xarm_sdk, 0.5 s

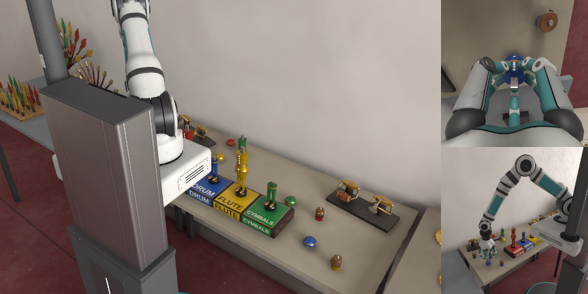R 366 414 72, 0 0 -100, -38 93 0, 30, tips 0 -22 147, 21 -7 146, 15 20 147, -13 18 146, -24 -7 146. Base. Camera -527 -656 905, 68 51 -53, 60 -80 0
arm.set_servo_cartesian([366.4, 413.9, 71.9, -179.9, -0.3, -157.7])
arm.set_gripper_position(164)
arm.move_thumb(0.0, -22.1, 146.6)
arm.move_index(20.7, -7.0, 146.3)
arm.move_middle(14.7, 19.9, 146.6)
arm.move_ring(-13.5, 18.4, 146.0)
arm.move_little(-24.4, -7.3, 146.3)
base.move(0.0, 0.0, 0.0)

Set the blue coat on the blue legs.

arm.set_servo_cartesian([401.1, 376.4, 141.4, -180.0, -0.1, -168.3])
arm.set_gripper_position(83)
arm.move_thumb(0.0, -10.1, 140.3)
arm.move_index(4.4, -1.4, 137.3)
arm.move_middle(3.6, 5.2, 137.5)
arm.move_ring(-3.6, 5.3, 137.2)
arm.move_little(-6.7, -2.2, 137.5)
base.move(0.1, 0.0, 0.0)
